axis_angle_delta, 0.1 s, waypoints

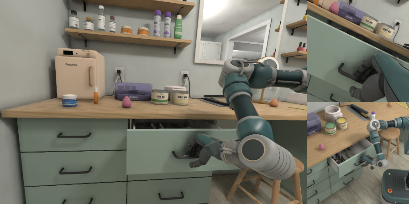R 449 136 662, 52 -12 -85, 63 -62 47, 18, tips 15 29 124, 21 63 126, 4 60 125, -12 64 122, -27 66 109. Camera 305 557 915, 59 -79 -16, -80 -60 5

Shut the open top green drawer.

position: 2.0 -1.9 0.0; rotation: -0.77 -0.63 -0.07 4.9; gripper: 1.3; thumb: 0.0 0.3 0.0; index: 0.0 -0.4 0.0; middle: 0.0 -0.2 0.0; ring: 0.0 -0.4 0.0; little: 0.0 -0.4 0.0
